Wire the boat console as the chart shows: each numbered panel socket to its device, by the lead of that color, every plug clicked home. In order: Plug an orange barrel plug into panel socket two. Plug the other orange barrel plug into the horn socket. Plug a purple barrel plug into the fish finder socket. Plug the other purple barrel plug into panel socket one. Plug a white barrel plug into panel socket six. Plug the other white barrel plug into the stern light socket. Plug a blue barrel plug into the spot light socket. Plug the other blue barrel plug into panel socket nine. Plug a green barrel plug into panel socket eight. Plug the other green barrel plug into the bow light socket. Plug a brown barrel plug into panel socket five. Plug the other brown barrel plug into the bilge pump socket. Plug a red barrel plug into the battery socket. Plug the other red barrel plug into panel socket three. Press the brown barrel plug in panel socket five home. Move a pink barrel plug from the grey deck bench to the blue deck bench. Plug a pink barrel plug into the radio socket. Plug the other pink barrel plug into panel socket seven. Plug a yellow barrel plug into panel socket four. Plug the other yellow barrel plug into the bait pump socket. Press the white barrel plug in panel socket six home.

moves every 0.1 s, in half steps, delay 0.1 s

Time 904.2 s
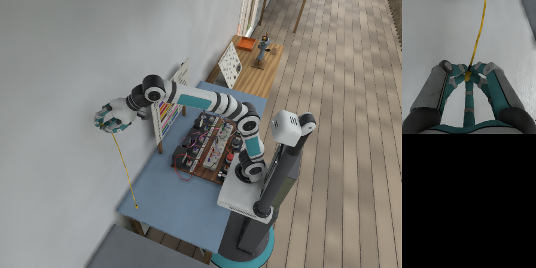C548 R419668411422562488472449418016t500482646i516496646m506508644r489517646l484495646e555678436

Rt501506497
Rt501506497
Rt501506497
Rt501506497
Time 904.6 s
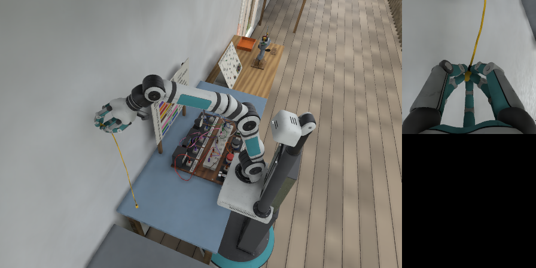C548 R419668411422562488472449418016t500482646i516496646m506508644r489517646l484495646e555678436

Rt501506497
Rt501506497
Rt501506497l506509496
Rt501506497
